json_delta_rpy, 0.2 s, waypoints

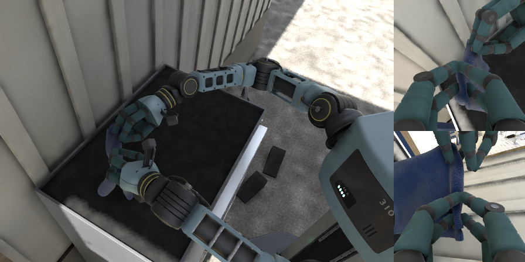R 616 -333 185, 85 47 -22, 31 -11 95, 0, tips 19 -3 131, 19 6 133, -19 6 131, -19 -13 130. L 633 -250 198, 41 -81 -41, -87 -21 -44, 0, tips 19 2 131, 19 -6 133, -19 -4 130, -19 15 130. Camera 618 143 793, -25 -57 -78, -95 28 10

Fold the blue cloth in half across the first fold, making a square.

{"right": {"position": {"x": -0.1, "y": -0.1, "z": 0.1}, "thumb": {"thumb_x": 0.0, "thumb_y": 28.0, "thumb_z": -20.6}, "index": {"index_x": 0.0, "index_y": -45.0, "index_z": -40.5}, "middle": {"middle_x": 0.0, "middle_y": -40.2, "middle_z": -35.1}, "ring": {"ring_x": 0.0, "ring_y": 39.1, "ring_z": -28.2}}, "left": {"position": {"x": 0.0, "y": 0.2, "z": 0.1}, "rotation": {"roll": 0.0, "pitch": 0.0, "yaw": -0.2}, "thumb": {"thumb_x": 0.0, "thumb_y": -30.8, "thumb_z": -22.8}, "index": {"index_x": 0.0, "index_y": 44.9, "index_z": -40.0}, "middle": {"middle_x": 0.0, "middle_y": 37.8, "middle_z": -33.0}, "ring": {"ring_x": 0.0, "ring_y": -39.4, "ring_z": -28.6}}}
